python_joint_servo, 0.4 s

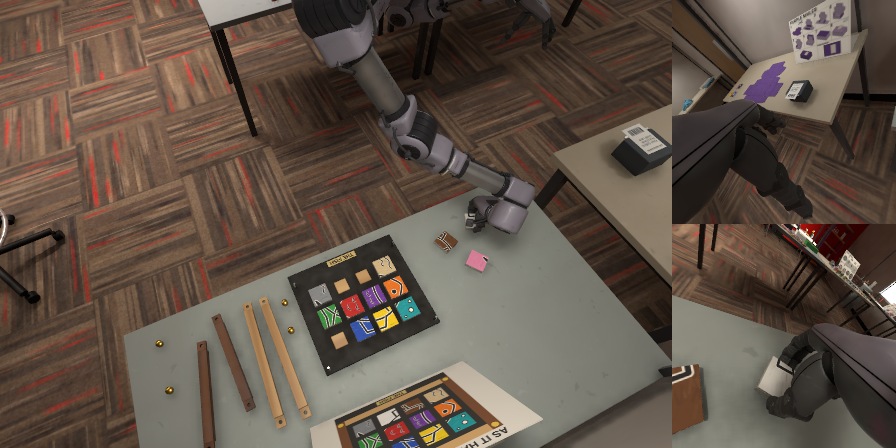R joints 26 -6 45 30 -83 -113, 442 -124 16, 0 0 -100, -32 95 0, 47, tips 15 17 124, 23 79 125, 5 79 125, -11 40 63, -27 38 56. L joints -7 20 133 9 -90 22, 410 340 311, 0 0 -100, -98 -18 0, 96, tips 15 12 123, 26 -105 124, 5 -106 125, -16 -106 122, -40 -102 103. Torso joints 647. Base. Camera 304 -801 1031, -22 44 -87, 92 38 -5
right.servo_j([0.454, -0.098, 0.783, 0.530, -1.457, -1.968])
right.gripper.move(0.047)
right.move_thumb(0.015, 0.017, 0.124)
right.move_index(0.023, 0.079, 0.125)
right.move_middle(0.005, 0.079, 0.125)
right.move_ring(-0.011, 0.040, 0.063)
right.move_little(-0.027, 0.038, 0.056)
left.servo_j([-0.120, 0.352, 2.326, 0.152, -1.563, 0.385])
left.gripper.move(0.096)
left.move_thumb(0.015, 0.012, 0.123)
left.move_index(0.026, -0.105, 0.124)
left.move_middle(0.005, -0.106, 0.125)
left.move_ring(-0.016, -0.106, 0.122)
left.move_little(-0.040, -0.102, 0.103)
torso.move(0.647)
base.move(0.000, 0.000, 0.000)

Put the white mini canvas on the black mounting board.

right.servo_j([0.375, -0.092, 0.989, 0.538, -1.561, -1.900])
right.gripper.move(0.032)
right.move_thumb(0.016, 0.034, 0.121)
right.move_index(0.022, 0.068, 0.124)
right.move_middle(0.005, 0.069, 0.123)
right.move_ring(-0.011, 0.041, 0.058)
right.move_little(-0.027, 0.039, 0.053)
left.servo_j([-0.122, 0.351, 2.327, 0.151, -1.564, 0.385])
